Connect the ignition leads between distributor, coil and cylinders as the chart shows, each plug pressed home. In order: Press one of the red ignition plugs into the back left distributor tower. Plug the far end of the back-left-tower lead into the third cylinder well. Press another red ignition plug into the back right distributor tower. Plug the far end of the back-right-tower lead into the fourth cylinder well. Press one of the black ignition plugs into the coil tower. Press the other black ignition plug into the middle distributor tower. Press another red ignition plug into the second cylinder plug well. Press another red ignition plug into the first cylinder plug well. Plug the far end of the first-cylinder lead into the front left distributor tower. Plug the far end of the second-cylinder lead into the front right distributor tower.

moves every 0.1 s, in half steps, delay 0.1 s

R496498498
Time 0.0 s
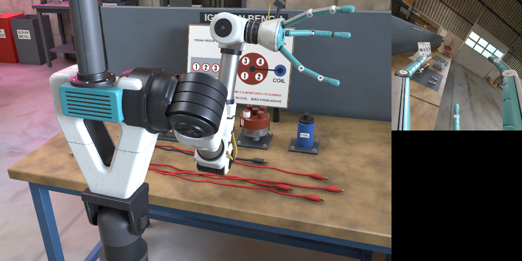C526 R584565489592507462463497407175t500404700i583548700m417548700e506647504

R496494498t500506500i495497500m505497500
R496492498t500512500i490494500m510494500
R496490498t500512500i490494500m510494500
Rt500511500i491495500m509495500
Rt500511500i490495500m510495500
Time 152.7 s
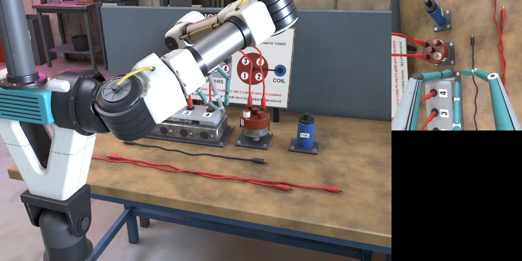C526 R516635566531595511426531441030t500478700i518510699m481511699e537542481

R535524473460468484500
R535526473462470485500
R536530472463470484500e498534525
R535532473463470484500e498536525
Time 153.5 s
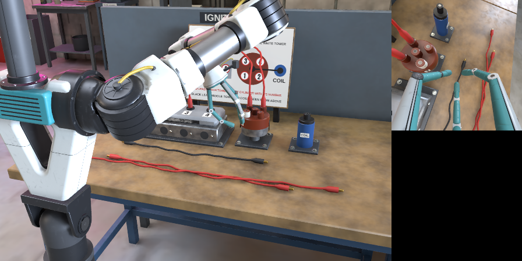C526 R529645556547587486456509411030t500478700i518510699m481511699e534547490

R535542470462468483500
R536544472462468483500
R534546472462468483500
R534546472463470484500e493544526
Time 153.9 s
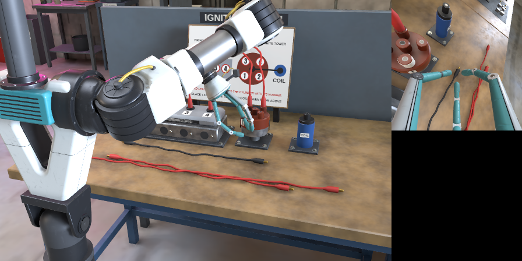C526 R536651551558579478473493404030t500478700i518510699m481511699e532551494

R534548469463470484500e501554520
R532548470464470486500e503554516
R531548471467472486500
R525542477471474488500
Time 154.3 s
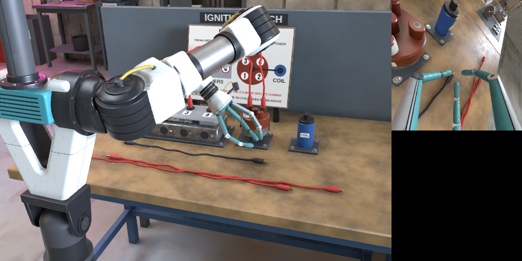C526 R542658546568568473488475404030t500478700i518510699m481511699e531558498

R520532480477480491500
R516524484482484491500
hold
hold
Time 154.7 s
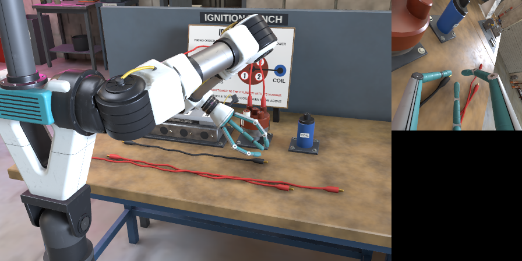C526 R547664543575560473497462408030t500478700i518510699m481511699e530563500

R499500498
hold
hold
R493504501
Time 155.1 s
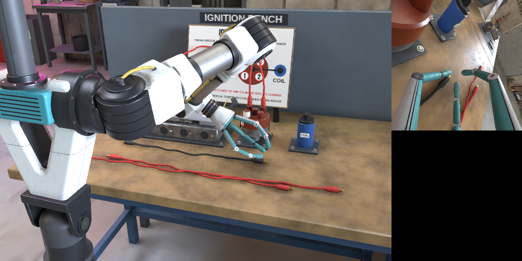C526 R548665542576559473499460408030t500478700i518510699m481511699e530564501

R487512503
R481522505
R477530507
R478534505
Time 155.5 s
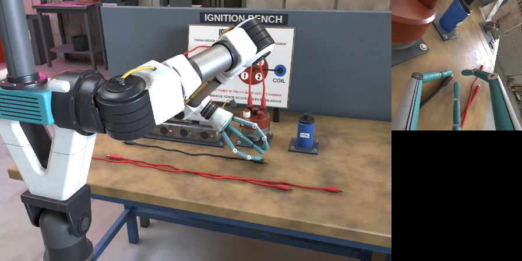C526 R546667543576559473499460408030t500478700i518510699m481511699e529565502

R483536504
R490532503500500500500
R493528501e500534506
Re504526499
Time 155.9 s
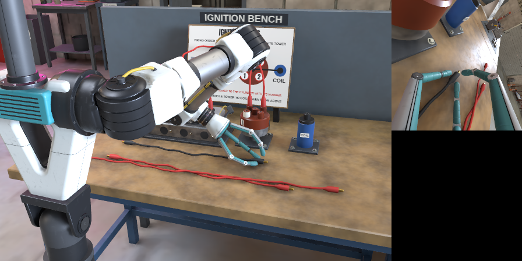C526 R544673544576559473499460408030t500478699i518510699m481511699e527569505

hold
Rt500500501i498499500m501497500
Rt500502500i494497499m504495499
R498508494t500508498i487493496m512491496
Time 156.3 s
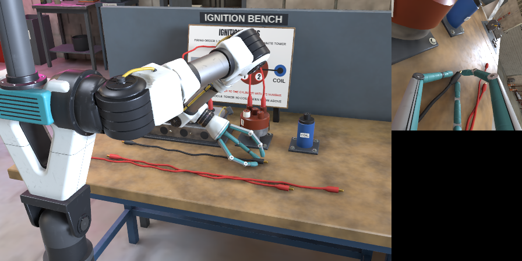C526 R544674544577558473498460408026t500482699i517510699m484512699e527572505

Rt500514496i480489493m518488493
Rt500506498i491495497m509493497
Rt500502500i499500500m503496499
Rt500506499i494497498m508492497
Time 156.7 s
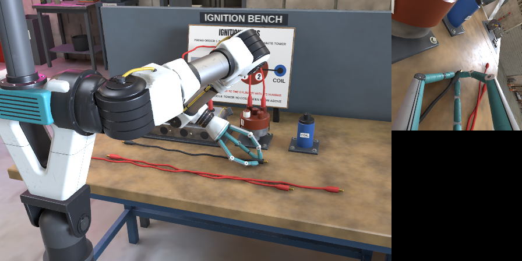C526 R544674544577558474499460408013t500487698i510505697m488509698e527572505

Rt500509497i490494496m512489494
Rt500511496i487492494m516487493
R499502496t500512496i486492494
hold
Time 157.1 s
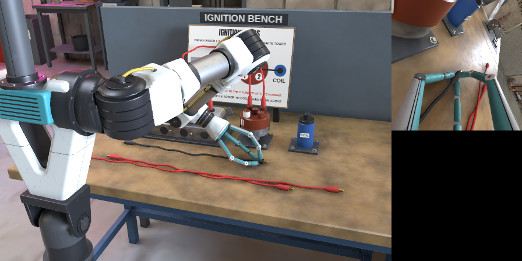C526 R544674544577558473499460408012t500487697i510505697m489509698e527572505

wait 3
Ri486493495m514486493
hold
hold
R499488496
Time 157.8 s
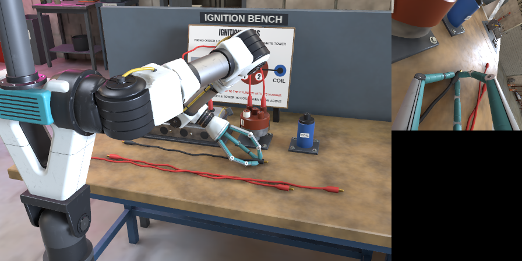C526 R544674544577558473499460408012t500487697i510505697m489509698e527572505

R500472494500502503500
R505446493503504503500
R511424491508506506500t500507498i495499499m509489496
R523416483515512511500t500508498i499501500
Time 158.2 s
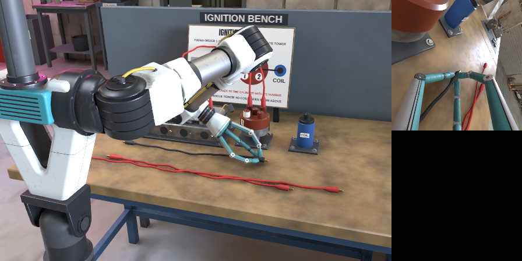C526 R544670544576560473498460408009t500487698i505503696m488508698e528570503

R536418475523518518500
R547426469528522521500m510489495
R551434467531524524500e568456388
R553438466532526525500e566468379
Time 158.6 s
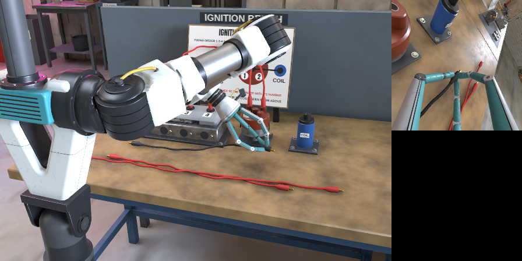C526 R550658540567569474493471404010t500486698i506504696m488508698e537561492

R553440466532526525500e565488372
R551442465535526526500e564512365
R554444462533526524500i500499500m509488495
R554444462533526524500
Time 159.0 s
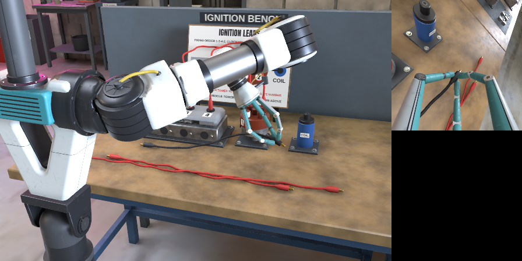C526 R557650535553582479482487402011t500486698i506504696m488508698e548558472

R554444462533526524500
R553444466532526525500
R552446472532526525500t499509497i500500501m510488495
R551450480532526525500
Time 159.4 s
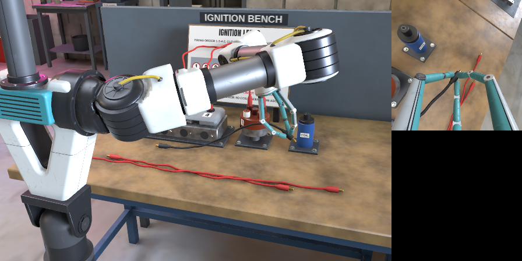C526 R565643530538592489469501405011t500486698i506504696m488507698e554560451

R551454489533526524500
R547456497533526524500
R546460505533526524500
R544462515533526524500t499510496i501500500m510487494
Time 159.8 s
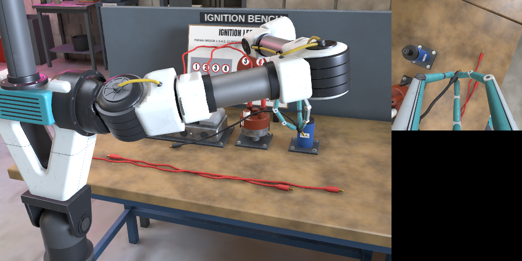C526 R573636530524597501455513412011t500486698i507504697m488507698e556563438

R543468524535526526500
R541470533535524526500
R539474540535524526500
R538476549533524524500e500502497
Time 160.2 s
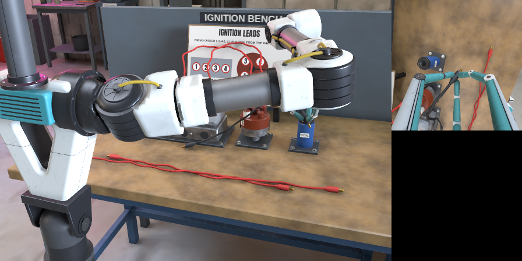C526 R579632535512598517441520422012t500486698i509505697m488507698e557566432

R538478554533526524500e500500503
R536482558533526524500e501500510
R534484563535526526500e500502513
R529494572533526524500e500502521
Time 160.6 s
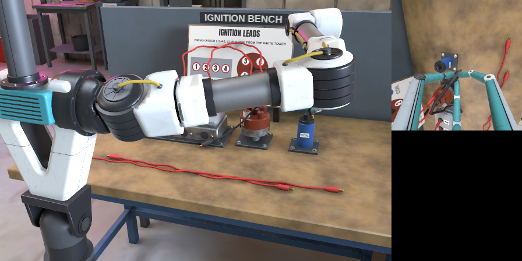C526 R585629545502594533428524435012t500486698i509505697m488507698e557565432

R524504582532524523500e500502534
R512516586527520519500
R504524583523516515500t499510497
R497524571517512511500t499510497
